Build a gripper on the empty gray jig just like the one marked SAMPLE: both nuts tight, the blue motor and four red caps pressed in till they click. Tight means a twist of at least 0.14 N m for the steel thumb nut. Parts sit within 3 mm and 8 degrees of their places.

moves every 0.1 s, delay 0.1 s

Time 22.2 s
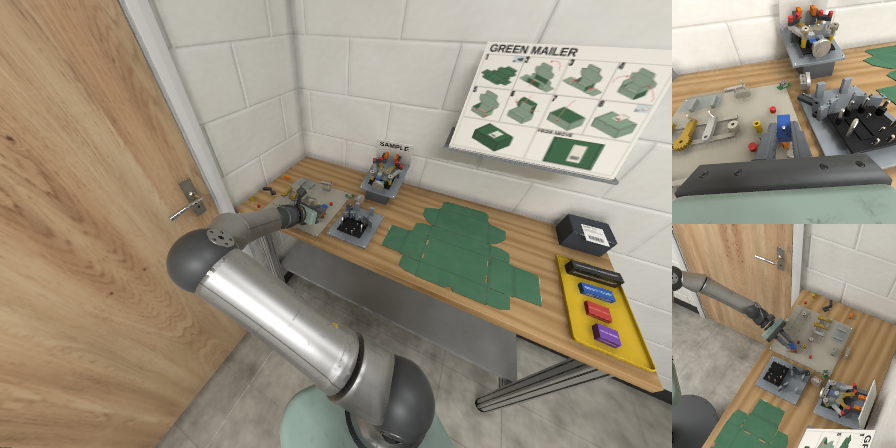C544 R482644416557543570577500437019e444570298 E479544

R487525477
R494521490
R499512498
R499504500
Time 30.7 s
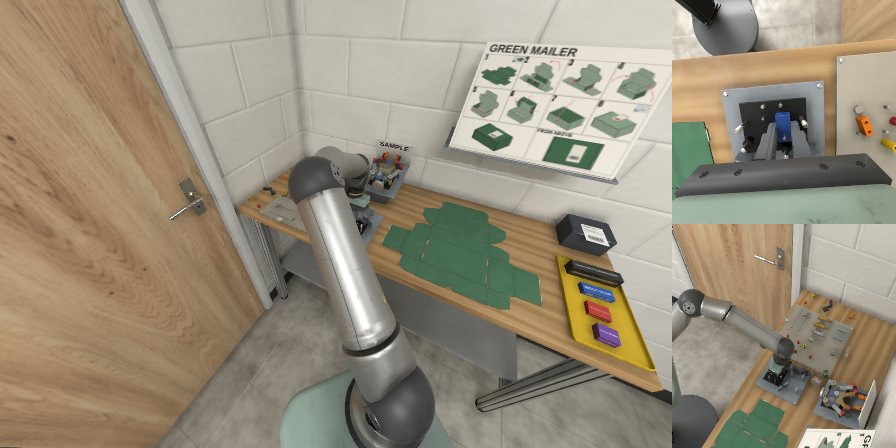C544 R512649405492599488413499549019e489556334 E479544

R500507500e495504501
R500504500
R500501499
R500498499
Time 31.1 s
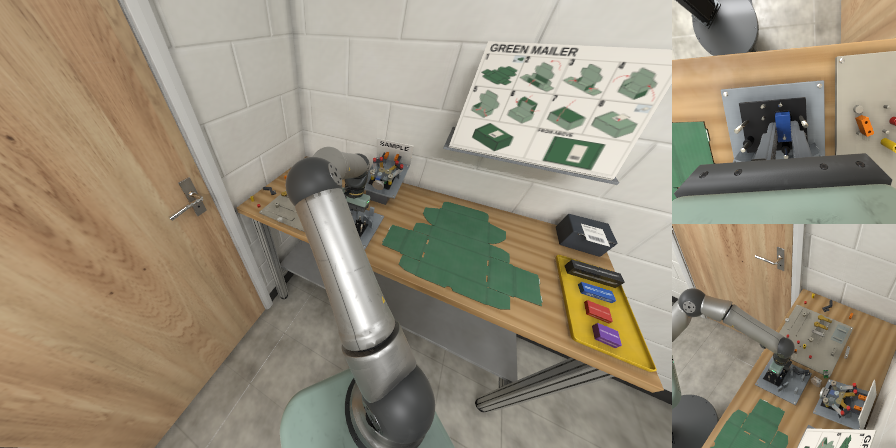C544 R512649405492599488413499549019e488556333 E479544

R499497499
R500498500499500500500
hold
R500500500
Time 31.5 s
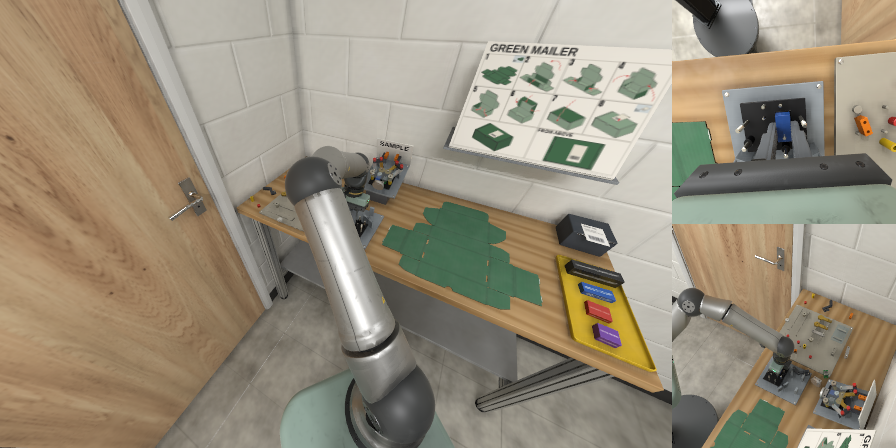C544 R512648405493599488413500550019e488556333 E479544

hold
hold
R500507500
R500513500
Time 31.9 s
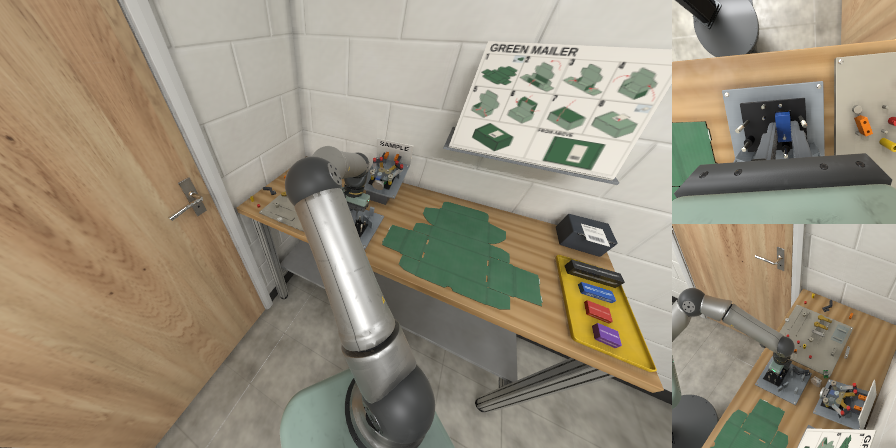C544 R512649405493599488413500550019e488556333 E479544

R500511500
hold
hold
R499508499
R499504499
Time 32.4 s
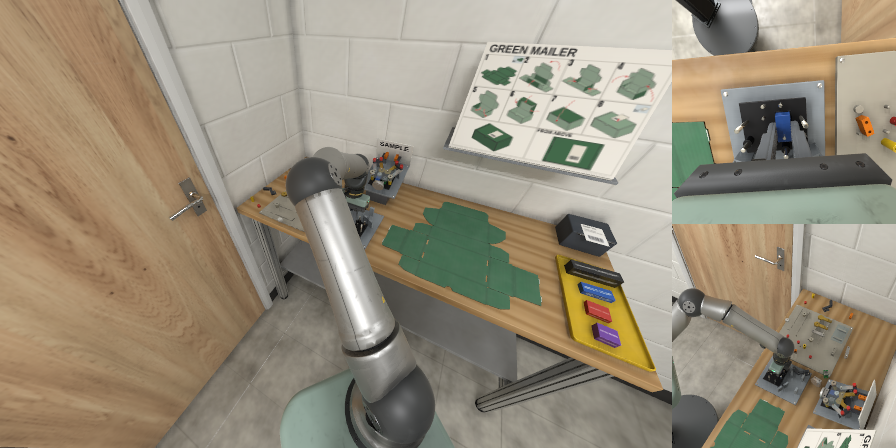C544 R512649405493599488413500549019e488556334 E479544

R500501499
R500498500
R500497500
hold
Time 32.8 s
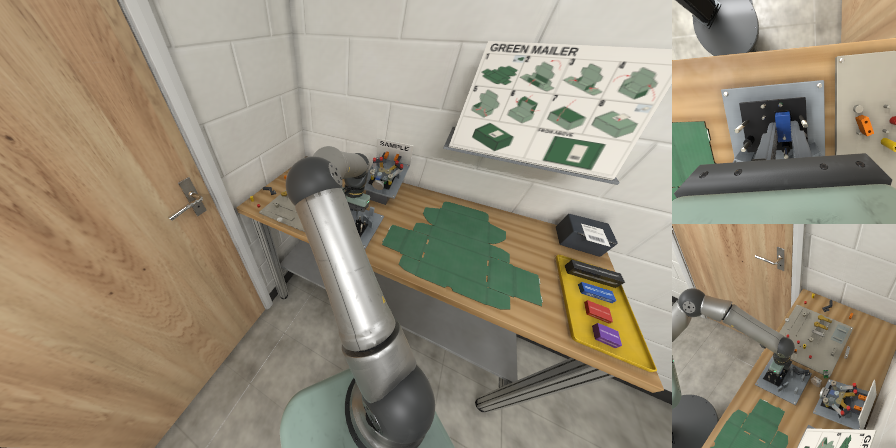C544 R512648405493599488413500550019e488556333 E479544

hold
hold
R500507500
R500514500
R500512499
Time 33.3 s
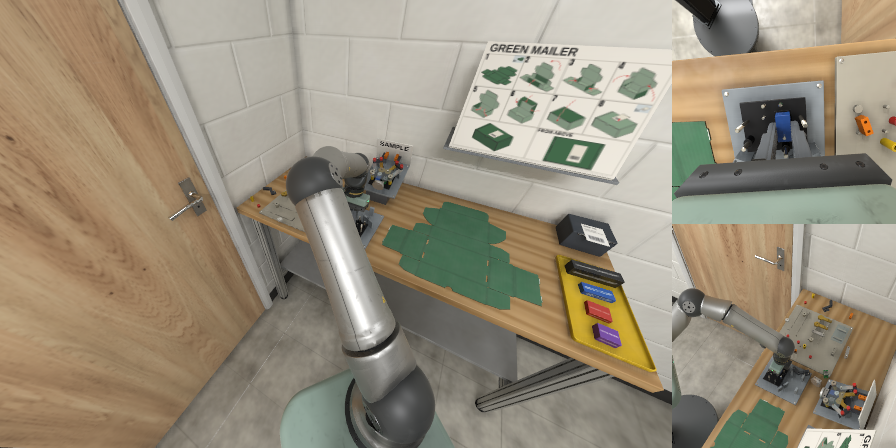C544 R512649405492599488413500549019e488556334 E479544

R500513500
hold
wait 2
R499509499
R500505499
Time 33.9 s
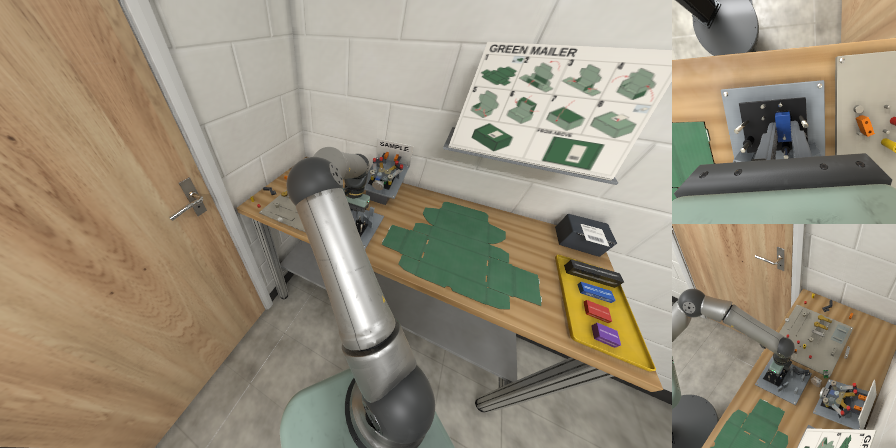C544 R512649405492599488413500549019e488556334 E479544

R500501499
R500498499
R500497499
hold
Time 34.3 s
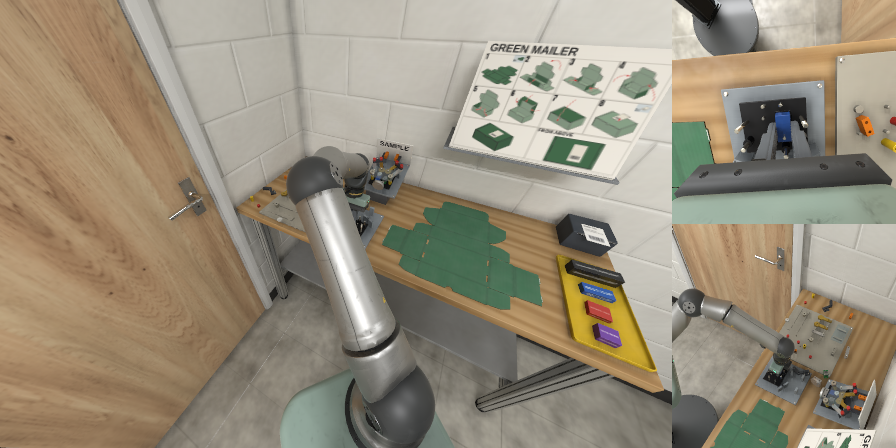C544 R512649404493599488413500550019e488556333 E479544

hold
hold
R500509501
R500517501
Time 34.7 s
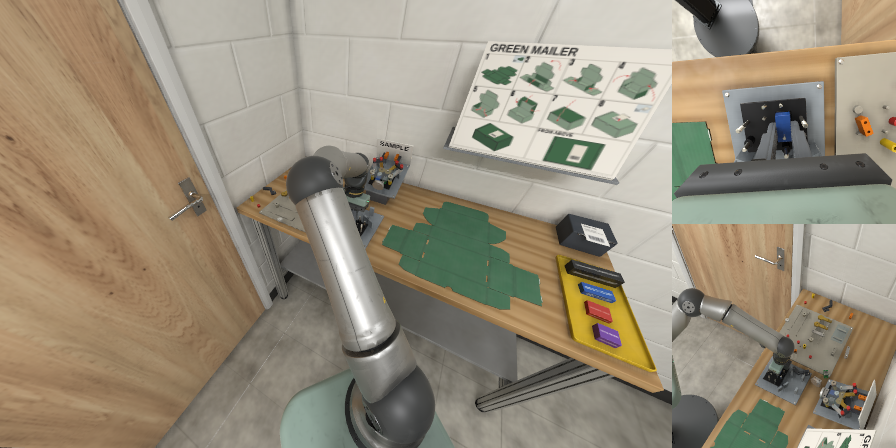C544 R512649405493599488413500549019e488556333 E479544

R500516499
hold
hold
R499511499
R499506499e495504500
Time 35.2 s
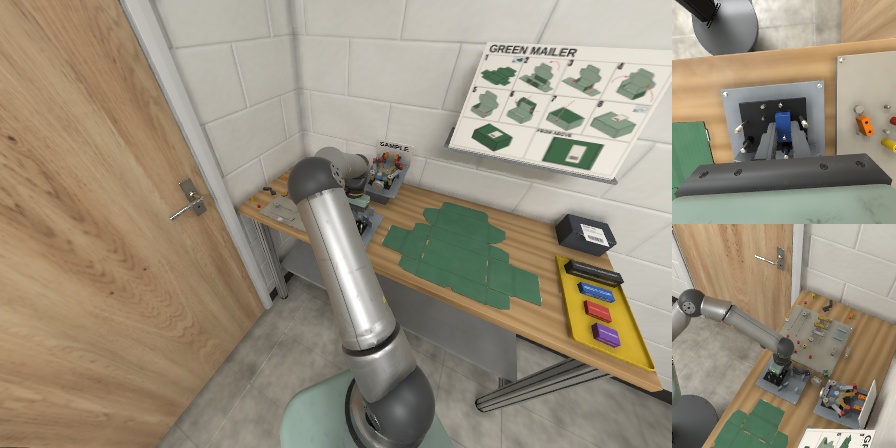C544 R512649405492599488413499549019e488556334 E479544

R500502499
R500497499
hold
hold
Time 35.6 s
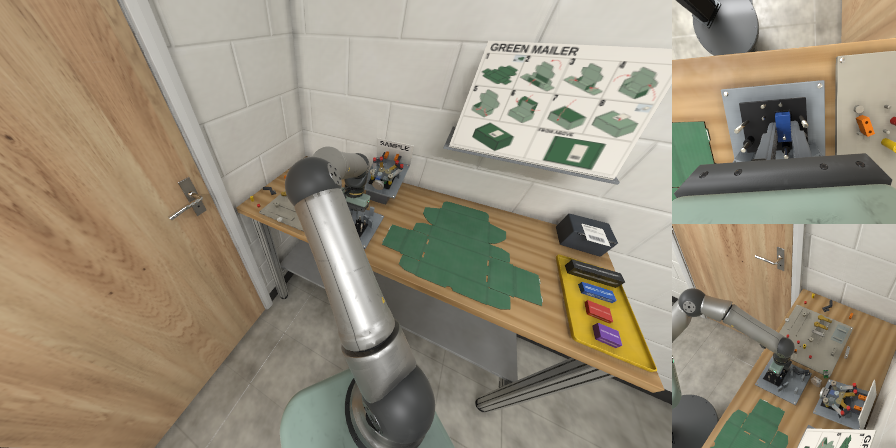C544 R512648404493599488413500549019e488556333 E479544

R500500500
hold
hold
R500499501505500497500
R500499501508500495500
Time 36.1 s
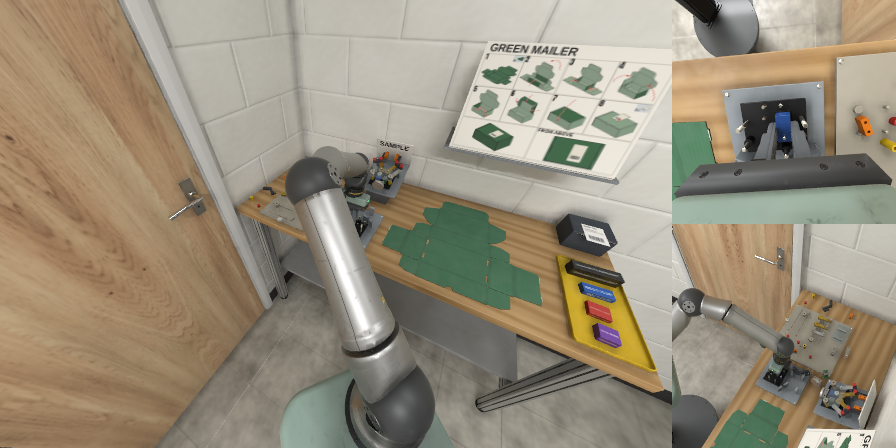C544 R512648404494599490413500550019e487555331 E479544

R500499500506500496500
hold
R500502500
R500503500
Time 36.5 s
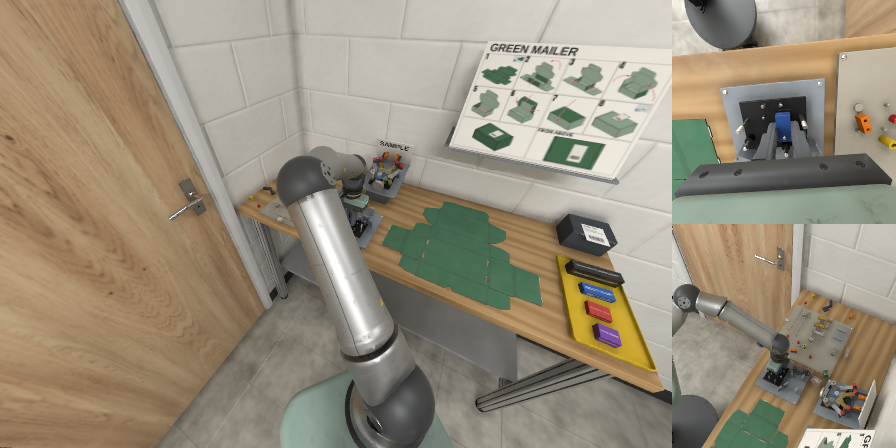C544 R512648405498600495413500550019e485554329 E479544

hold
R500501500
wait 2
R499503500
R500506500
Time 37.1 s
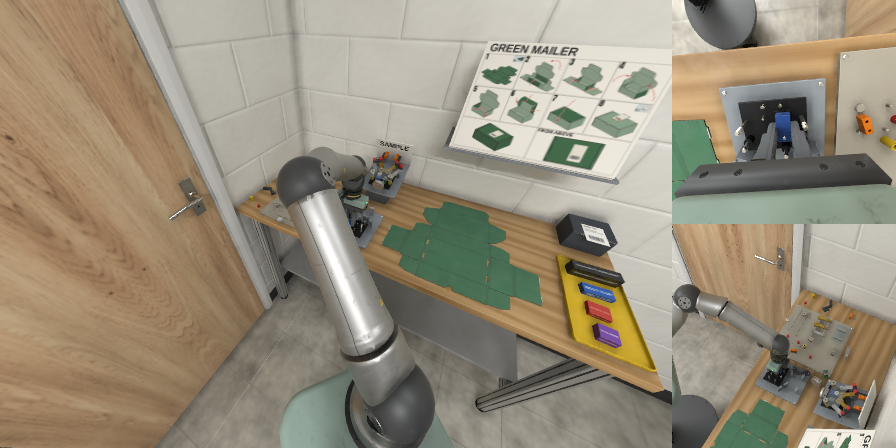C544 R512649405498600495413500550019e485554330 E479544

R500508500
R500510500
R500510500500500500500
R500510500
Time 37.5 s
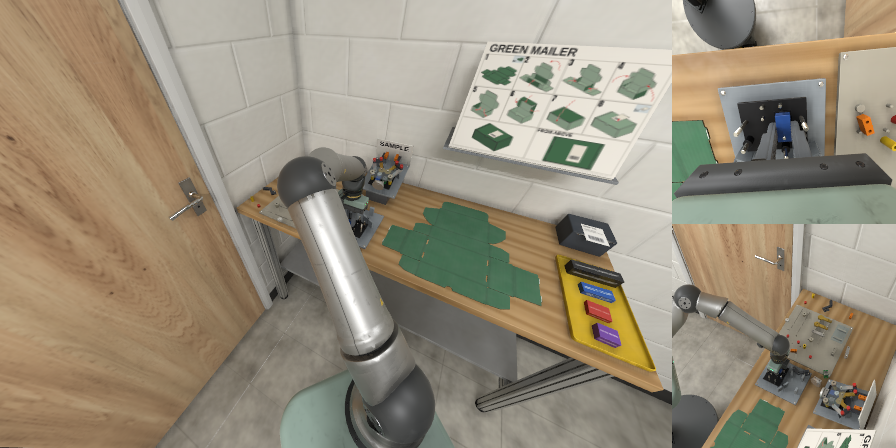C544 R512649405497600496413500549019e485554330 E479544

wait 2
R500507500
R500503500
R500500500
R500497500
R500496500
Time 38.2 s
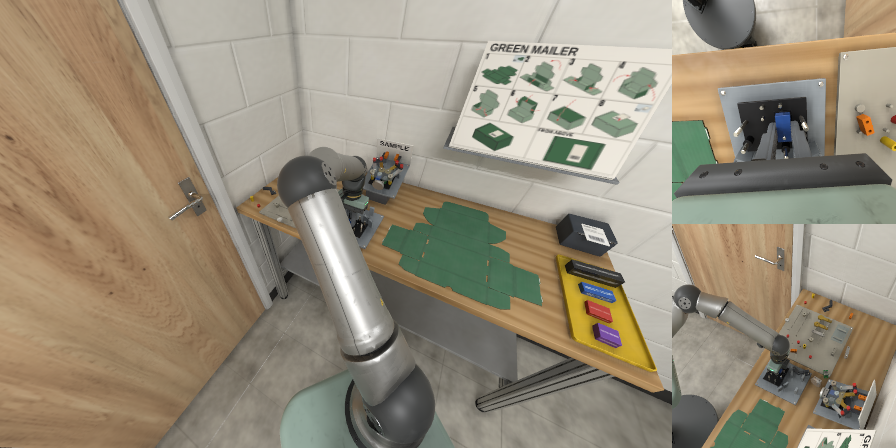C544 R512649405497600495413500549019e485554329 E479544

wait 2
R500498500
R500499500500500500510
R500500500500500500505
hold
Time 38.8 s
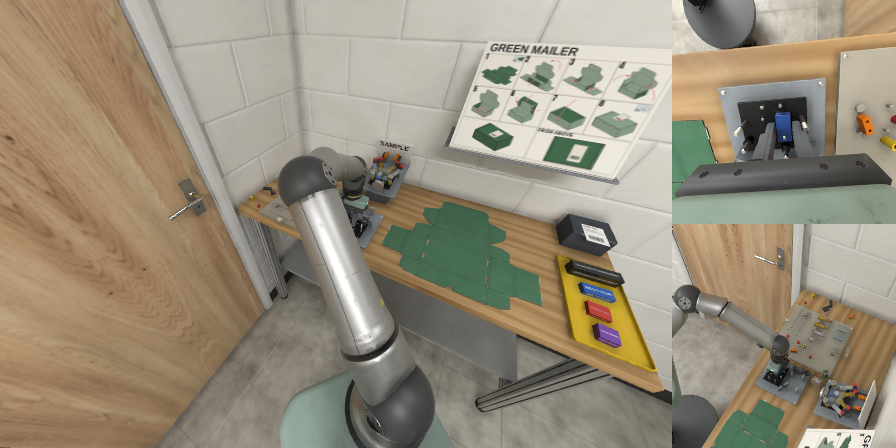C544 R512649405497600496413500549024e485554330 E479544

hold
hold
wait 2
R500492500
R500481500
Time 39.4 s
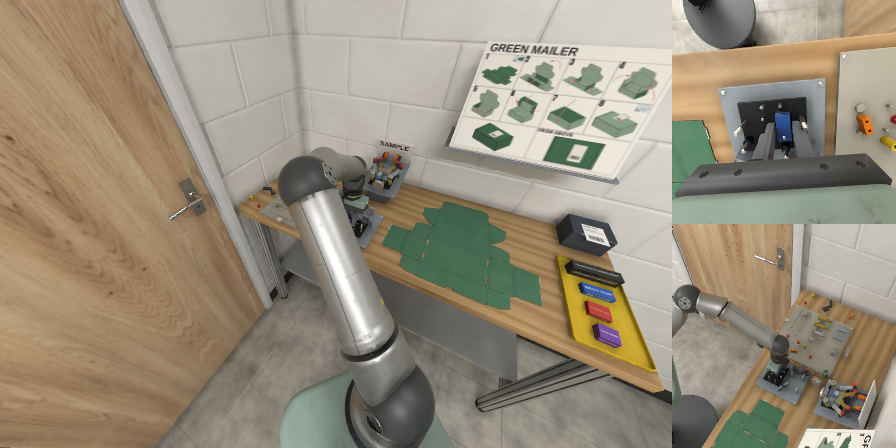C544 R512648405497600495413500550024e486553329 E479544

R500466503502499500500
R500455509503498500507e504487488
R500451519507494499500e505489491
R500455531511490499500e508492496
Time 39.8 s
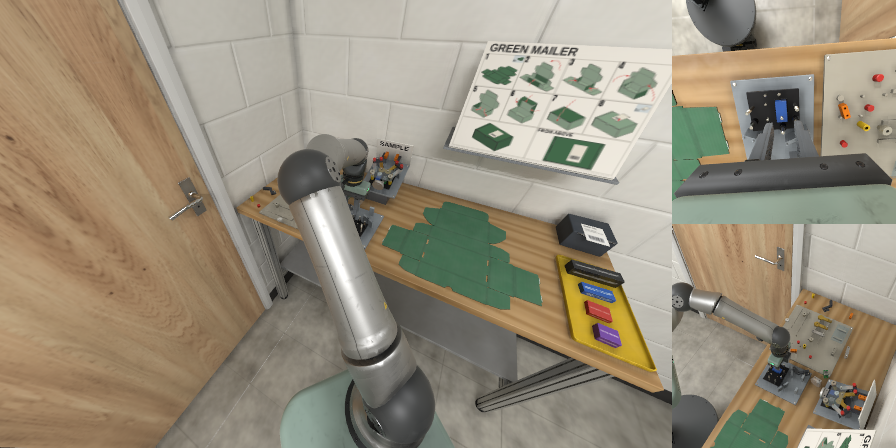C544 R512630409498600501411498545031e488548325 E479544

R502467545516486498500
R503481556520482496500
R502497560521481495500
R502509560521482494500
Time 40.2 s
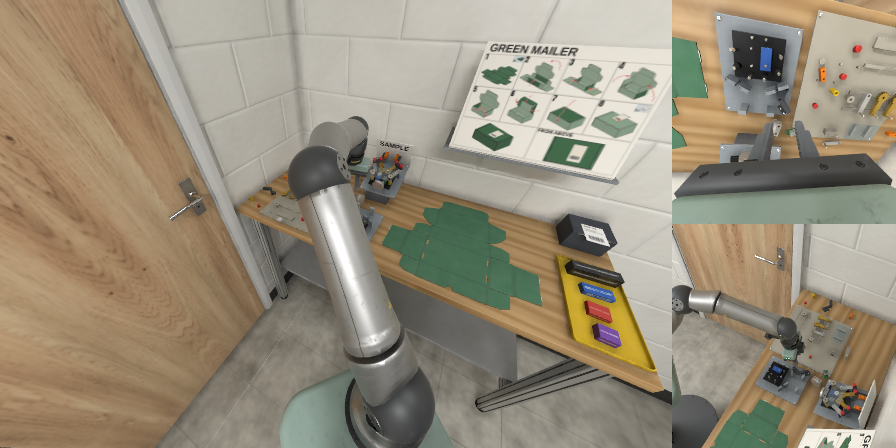C544 R513621432500596528402494521031e492550329 E479544

R503524554518486494500
R502535546514490495500
R503542534509493496500e501527523
R504543523505496498500
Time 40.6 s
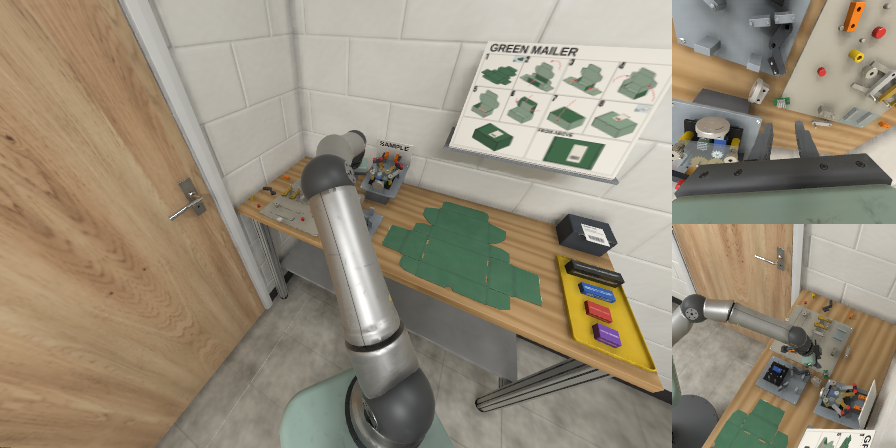C544 R515634451501589546400499503031e494560339 E479544

R502533514503499499500
R502522507
R500512502
hold
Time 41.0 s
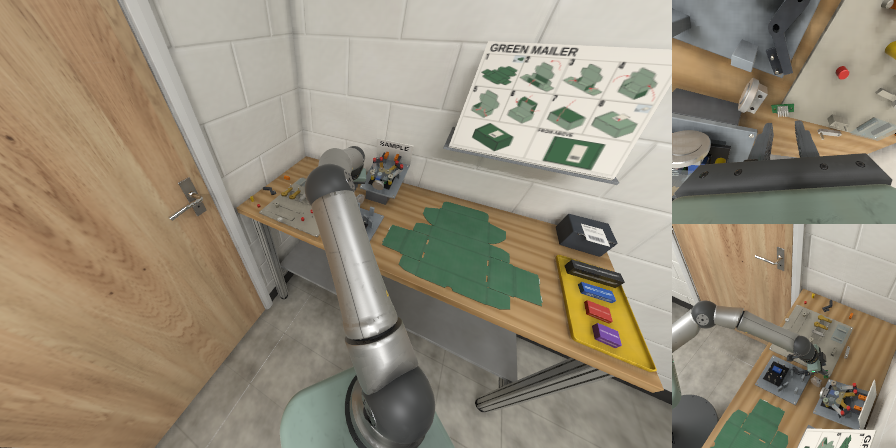C544 R515644455501588548400500502031e495565343 E479544

R500501500
R500501500
hold
hold
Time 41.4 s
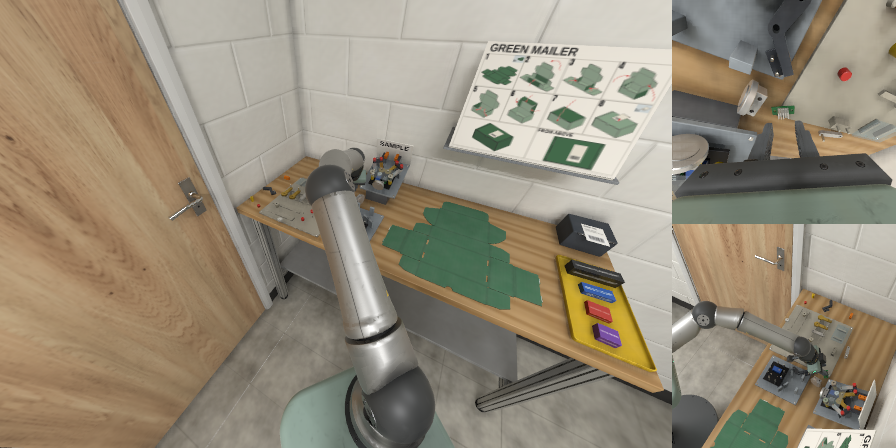C544 R515645455501588548400500502031e495566343 E479544

hold
R500508502500503500500
R500516503500505500500
R499519504500504500500
R500516504
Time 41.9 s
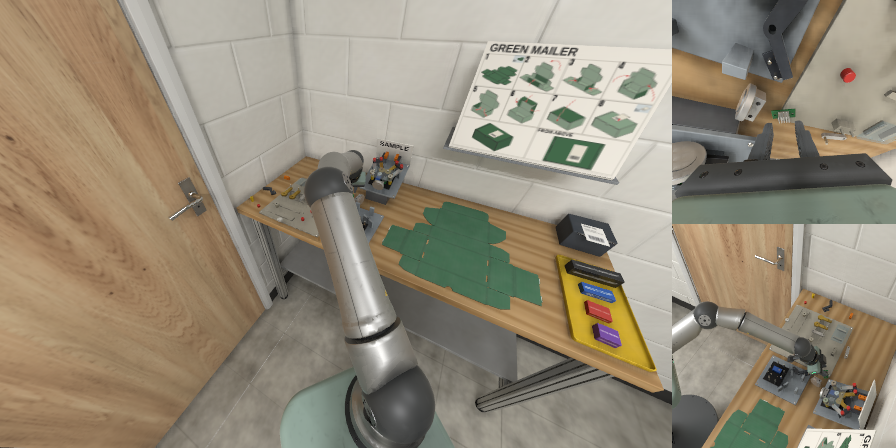C544 R515649456504588548400500507031e493569345 E479544

R501510503
R501504501
hold
hold
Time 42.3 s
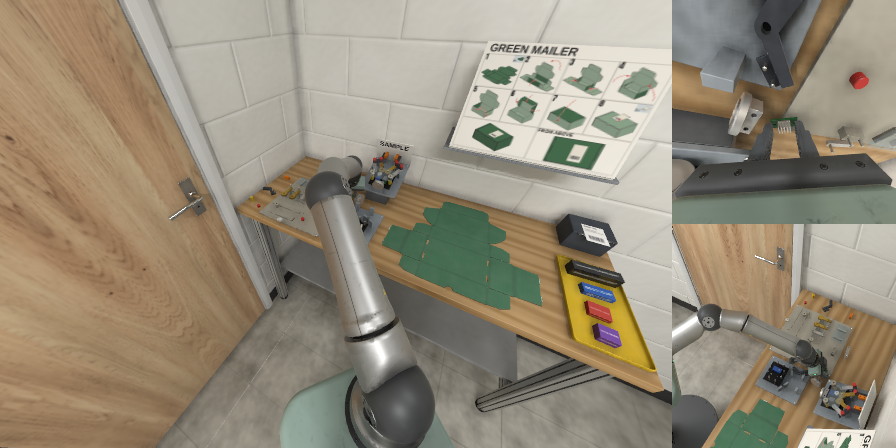C544 R516653457504587548400500508031e494571346 E479544

R499500500500500500469
hold
R500500500
hold
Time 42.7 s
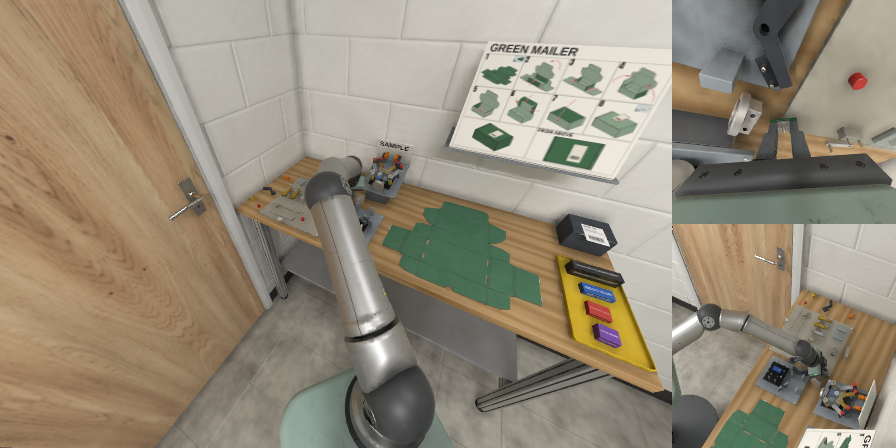C544 R515653457504587548400500508017e493571346 E479544

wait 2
R500492500
R500481498499502501500
R500468490497509503500
R500460481494518505500
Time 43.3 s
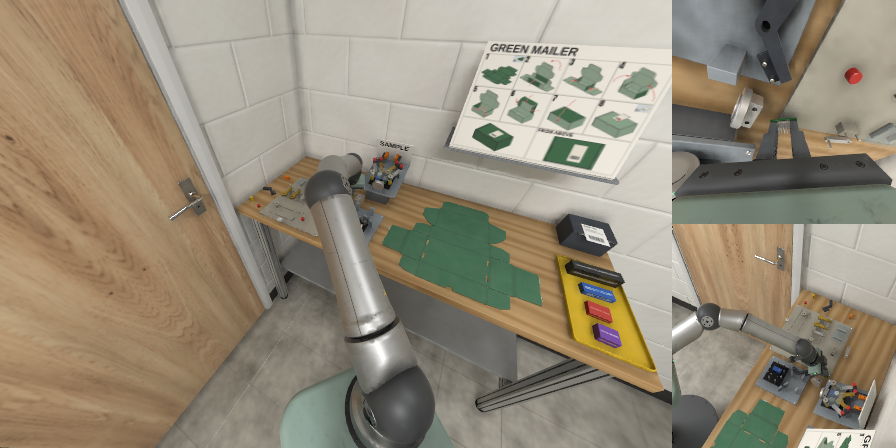C544 R516647456504588547401499511017e493567344 E479544

R500464471491528506500e479491485
R501475464489536506500
R501486461490541505500
R503492460491542503500
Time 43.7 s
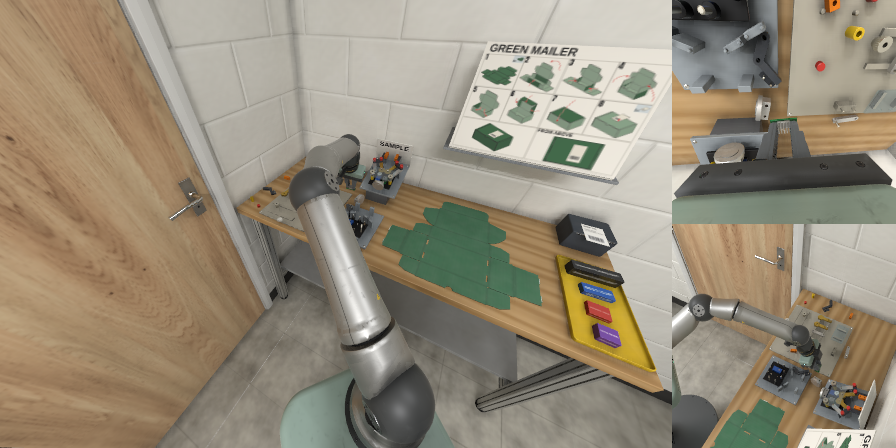C544 R516633443514594532416494554017e484564337 E479544

R502497460492542501500
R502499460493543498500
R502500460495543495500e476515494
R502501461496542493500e476517494
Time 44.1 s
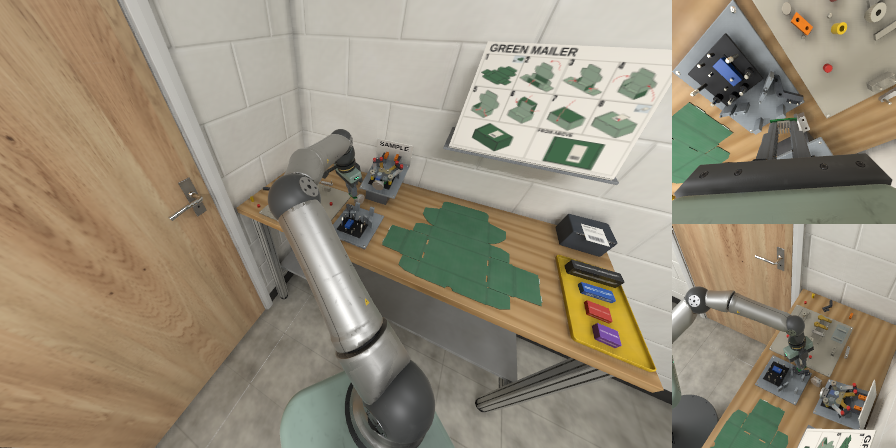C544 R516631426526596509465501594017e474568334 E479544

R502503460497541491500e477518494
R502507460499541489500e476521494
R501516463500538488500e476526495
R501524468500533488500
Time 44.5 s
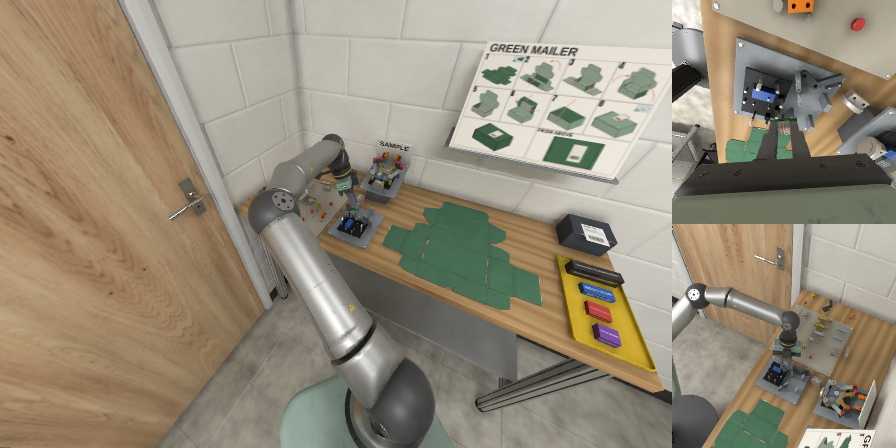C544 R517634409538592486526503596017e464576331 E479544

R502525480500521491500
R501519492500508496500
R500511498
R500505500
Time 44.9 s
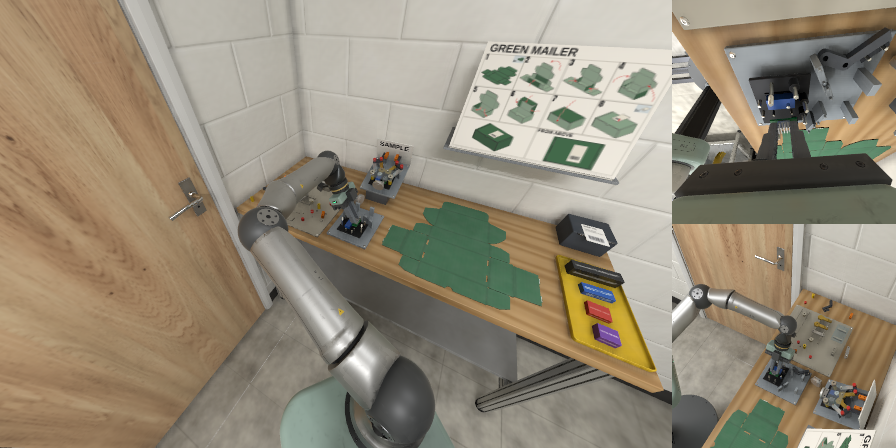C544 R517643401542587476550500587017e460583331 E479544

R500502500
hold
hold
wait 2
R499502500
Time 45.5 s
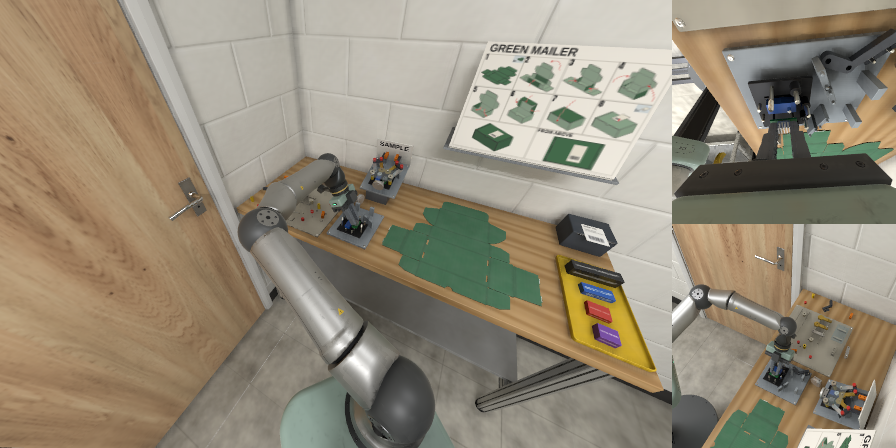C544 R517644401542587476550500587017e460583331 E479544

R499504500
R500506500
R500506500
hold
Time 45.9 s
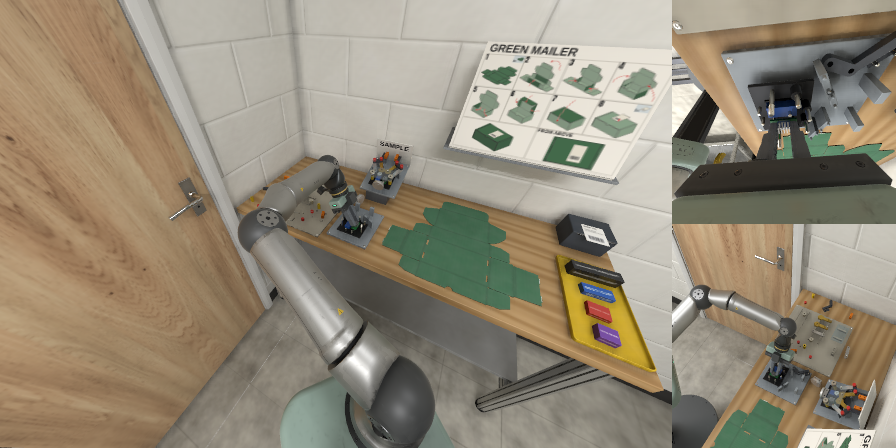C544 R517646401542587476550500587017e459584331 E479544

hold
R500500500500500500500
hold
R500501500
R500504500
R500507500
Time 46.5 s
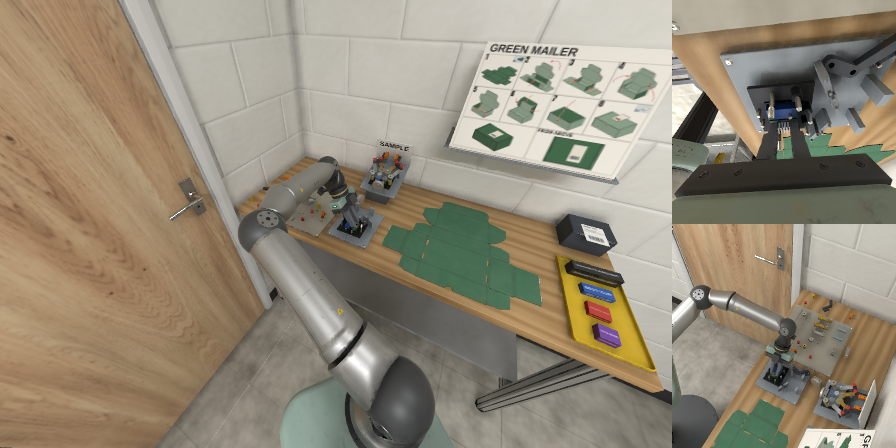C544 R517647401542587476550500587017e459585332 E479544

R500506500
hold
hold
R500501500500500500510
R500501500500500500507
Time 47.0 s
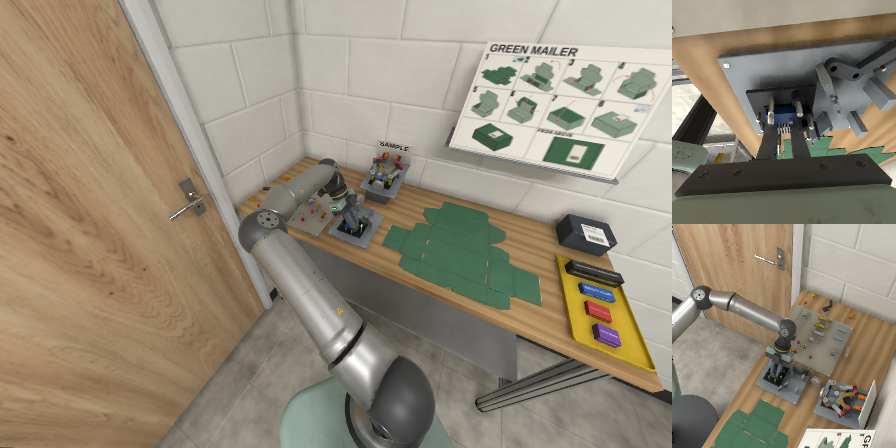C544 R517648401543587476550500587017e459585332 E479544

hold
hold
hold
hold
R500493500
